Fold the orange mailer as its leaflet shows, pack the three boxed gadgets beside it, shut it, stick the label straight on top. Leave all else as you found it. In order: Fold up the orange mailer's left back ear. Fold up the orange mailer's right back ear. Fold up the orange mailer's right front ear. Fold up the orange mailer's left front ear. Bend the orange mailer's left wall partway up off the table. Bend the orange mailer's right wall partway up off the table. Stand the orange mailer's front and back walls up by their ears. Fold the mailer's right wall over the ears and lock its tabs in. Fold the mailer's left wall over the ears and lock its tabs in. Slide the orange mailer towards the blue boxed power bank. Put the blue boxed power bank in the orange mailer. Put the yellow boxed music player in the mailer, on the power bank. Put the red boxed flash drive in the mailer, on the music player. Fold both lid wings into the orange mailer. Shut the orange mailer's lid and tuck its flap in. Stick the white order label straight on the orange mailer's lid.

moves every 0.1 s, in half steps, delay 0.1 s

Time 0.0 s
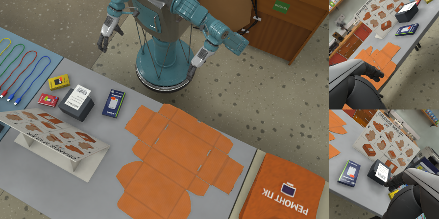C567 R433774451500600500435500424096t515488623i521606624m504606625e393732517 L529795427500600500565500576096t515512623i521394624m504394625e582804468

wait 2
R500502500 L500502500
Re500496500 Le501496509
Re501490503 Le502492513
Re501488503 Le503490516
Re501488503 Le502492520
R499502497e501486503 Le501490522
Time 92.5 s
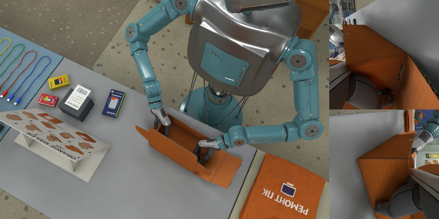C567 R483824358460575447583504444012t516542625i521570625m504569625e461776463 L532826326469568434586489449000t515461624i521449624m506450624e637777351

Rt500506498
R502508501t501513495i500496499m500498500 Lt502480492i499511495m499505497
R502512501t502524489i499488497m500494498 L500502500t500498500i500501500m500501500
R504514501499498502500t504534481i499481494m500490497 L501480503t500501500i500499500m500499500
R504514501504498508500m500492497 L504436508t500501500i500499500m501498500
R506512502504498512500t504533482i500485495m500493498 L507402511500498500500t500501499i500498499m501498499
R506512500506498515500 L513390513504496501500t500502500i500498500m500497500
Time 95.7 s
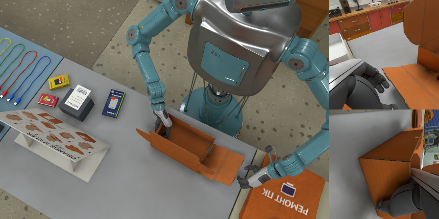C567 R483824357454574450582514445003t516547624i521565624m504565624e462778460 L576811309467587537560489579035t515479624i521429625m504428625e664760354

hold
L501512509500498500500
L500536530503492503500
L490548543505490504500
L464540545
L442528540
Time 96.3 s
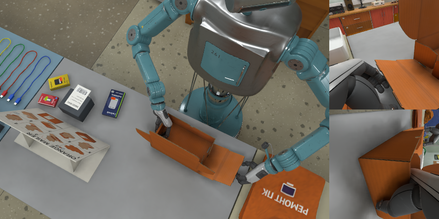C567 R483824357454574450582514445003t516547624i521565624m504565624e462778460 L573819316464585537556488582035t515479624i521429625m504428625e664764358

L434522539499500497500
L440512534500500500500
L451494528502502507500
L464482519501506517500
L477478513499512527500
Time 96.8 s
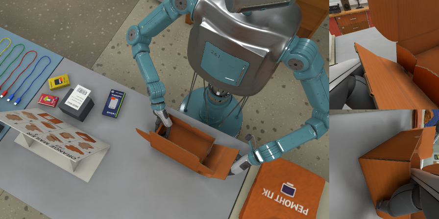C567 R483824357454574450582514445003t516547624i521565624m504565624e462778460 L559820325460583538559491581035t515479624i521429625m504428625e657773360

L484482509496518530500t500500501
L488486504490518530500
L490490503486518529500
L490492503484518528500
R499512502 L489492502484518528500
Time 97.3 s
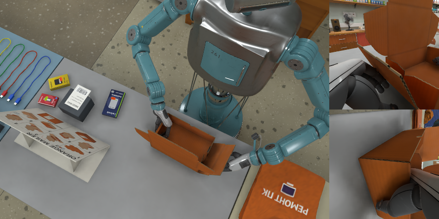C567 R483824357454573450582514445003t516547624i521565624m504565624e462778460 L555816326444573539571518568035t515479625i521428625m504428625e659772361

L489492502483520526500
L491490501479522525500
L491488501477522524500
L489488501478522522500t500500499i501499500
L487488500478524520500
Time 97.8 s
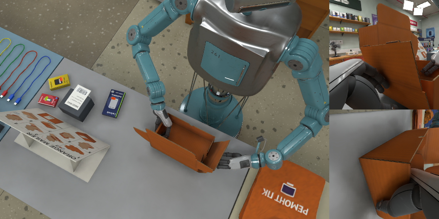C567 R483824357454573450582514445003t516546624i521565624m504565624e462778460 L552813327436567538575543550035t515478625i521429625m504428625e652781367

L487488500477524518500
L487488500475524517500
L487490502476526515500
L485490501475526513500i500497501
L482490502473526510500
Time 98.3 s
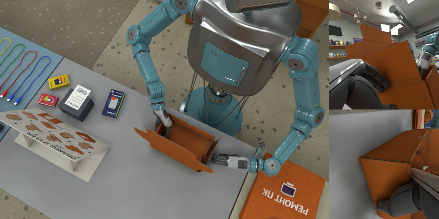C567 R483824357454573450582514445003t516546624i521565624m504565624e462778460 L549810327435566538575562521035t515479624i521429625m504428625e643785365

L482492504475526506500
Ri499484494m501493497 L481494506473524504500
L479494506473524504500
L479494506473526504500
L478500507472526501500
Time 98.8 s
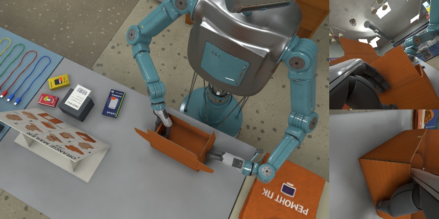C567 R483824357454573450582514445003t516546624i520565623m505564623e462778460 L545808328440572536573567487033t515479624i521433625m504429625e635783358

L478502509473526499500i501493501
L475504511473526497500i501490502
L471504511477522494500i501488502m500496502
L466508512484512490500i500486502m500494502
L470516509491502489500i500487502
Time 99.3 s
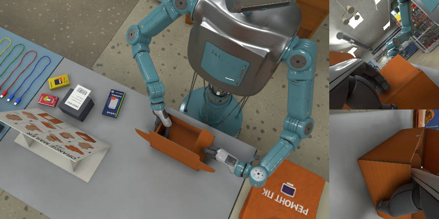C567 R482824357454573450582514445003t515546624i520564623m505565623e462778460 L540808330449580530569560459035t515478624i522427626m504431624e628781352

L478528501i500495500m499495501
L487538494497500490500i500504500m499495502
L491542490494500485500i500506499
L491538490490498480500i500506499m500500501
L488534492484498473500m500502500
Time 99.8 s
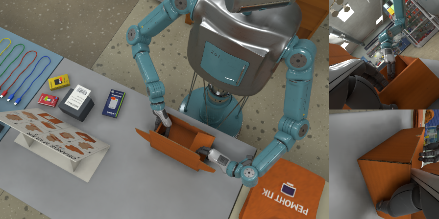C567 R482824357454573450582514445003t515546624i520564623m505565623e462778460 L536815329457587526574550455039t515479624i522425626m504424626e624780351

L488534492481498468500i499505500m500503500
L487530494480500466500i499505500m500503500
L491524497480500466500i499505499m500504499
L492518499482498466500i499505499
L494512500484498473500
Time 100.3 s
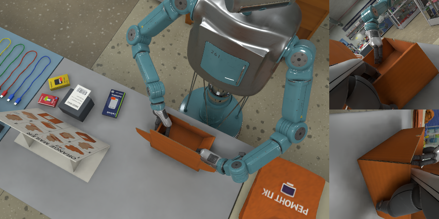C567 R483824357454573450582514445003t515546624i520564623m505565623e462778460 L534822328485598509585518450035t515479624i521428625m504428626e619777346

Li500503500m501502499
L501504498497500495500m500501499
Lm501500500
Lm500499500
Li500501500m500500501
L503502505496496494500t500496500i501500500m500504500
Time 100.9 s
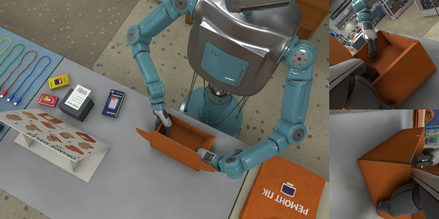C567 R483824357454573450582514445003t515546624i520564623m505565623e462778460 L534823327491600505586510449034t515479624i521430625m504428625e618776345

L504504512491492484500i500499500m500505500e510494495
L508508513487492487500m500502500
L509510505486496497500t500497500m500499500
L513510500481500506500t500497500
Rt506532482m500493498 L513508498477500511500t500497500
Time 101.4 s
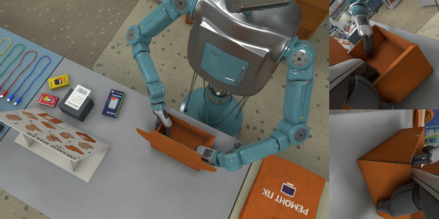C567 R483824357454573450582514445003t515546624i520564623m505565623e462778460 L536824329496600492588500453031t515474624i521428625m504428626e623776346

L513508498477500513500t500497500
L513508498475500513500t500497500i500501500
L511506498475500511500i500501500m500502499
L509506499478500509500t500498500i500501500m500502499
L507506498480500510500t500498500i500501500
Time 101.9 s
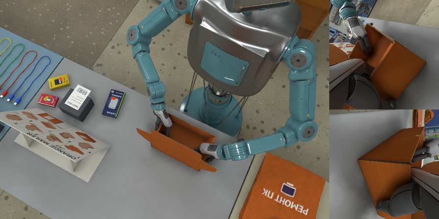C567 R483824357454573450582514445003t515547624i520565623m504565623e462778460 L537825329485595473588500453030t515470624i521424626m504425626e632778350

L507506498482500509500t500498500m500502499
L507504498483500507500i500501500
L505502497485500506500t500498500m500502499
L503502497490500503500i500501499m500502499
Li500501500
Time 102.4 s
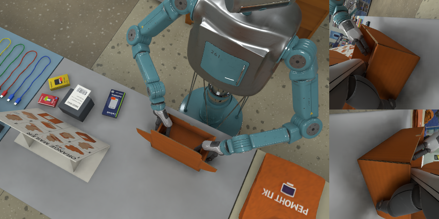C567 R483824357454573450582514445003t515547624i520565623m504565623e462778460 L538825329478589460588500453030t516468624i521422626m504424626e637779353

Lm500501500
Lt499499500i501500500
hold
L501502496499500502500t500499501i500501500
L504502495501500504500t500498500i500501500
L506502494503498505500t500498500
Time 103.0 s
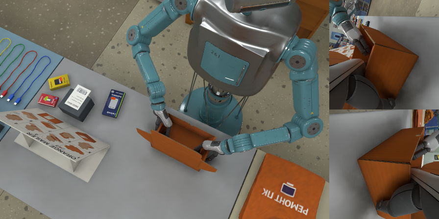C567 R483824357454573450582514445003t515547624i520565623m504565623e462778460 L538825329476588459588501452029t515466624i521420626m504423626e638779354

L504502493504498506500t500497500i500501500m500502499
Li500501500m500502499
L501502496501500503500t500498500i500501500m500502499
Lt500497500i500501500m500502499
Lt500497500
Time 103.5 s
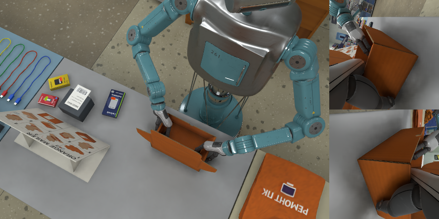C567 R483824357454573450582514445003t515546624i520565623m504565623e462778460 L539825328474588461588505453027t515463625i521419626m504421626e639779354

Lt500499500i500501500m500501500
L501500496t501489496i500510499m500506499
L503500497502500501500t503477489i499519497m500511497
L506500496501500503500t504469483i499525495m500515496
L504500495501500504500
L503500497503500505500i499523495m501514497
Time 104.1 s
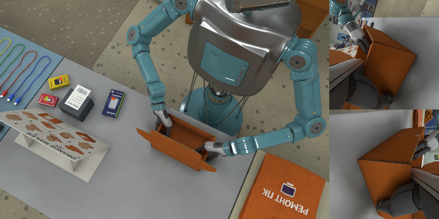C567 R483824357454573450582514445003t515547624i520565623m504565623e462778460 L539825328472588461588507453017t516457622i521425625m504425625e640778354

L501500498t504472485m501512497
hold
Lt504471485
hold
Lt504471484i500518495m500510497
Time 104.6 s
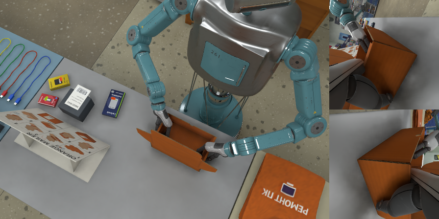C567 R483824357454573450582514445003t515547624i520565623m504565623e462778460 L540825328472588462588508453013t516456623i521428625m505428625e641778354

L501498498
L505500497
L505500497495502496500
L503500499491502484500t503471484m500510497
L498500499487502477500
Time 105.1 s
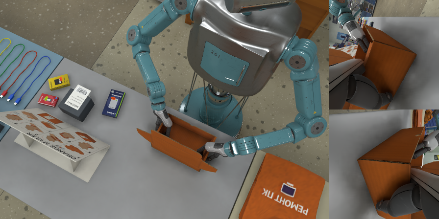C567 R483824357454573450582514445003t515547624i520565623m504565624e462778460 L540825327477589460588501453009t516454622i522430625m504430624e639778353

L497500501485500476500
Lt502474486i499515496m500508498
L499500502501500504500
L500500500505502510500t501480490i499511497m500505499
L500500500504500508500t501483492i499508498m500504499
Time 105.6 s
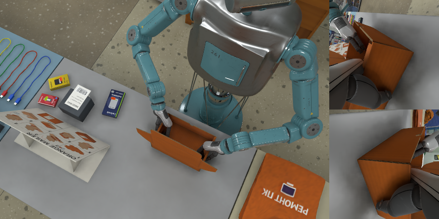C567 R483824357454573450582514445003t515547624i520565623m504565624e462778460 L540825327483588456588493453004t516452622i521433624m504433624e637779352

L498500499501500503500
hold
Lt501481491i500510497m500506498
L497500501494500506500t500487495i500506499m500504499
L497500503480502514500t500491497i500503500m500502500
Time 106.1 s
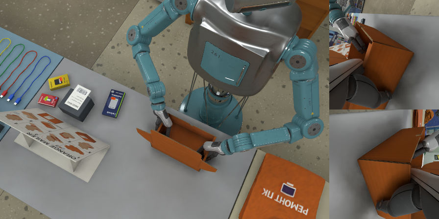C567 R483824357454573450582514445003t515547624i520565623m504565624e462778460 L540825327482587455588495453004t516452623i521433624m504433624e638779353

L496502505471502518500t499493498i500501500
L498506506466502518500t499493497m500501500
L500514506470504513500t497493497i500499500m501500500
L502526507t497493497i500499500
L503532505t499492497m500499500
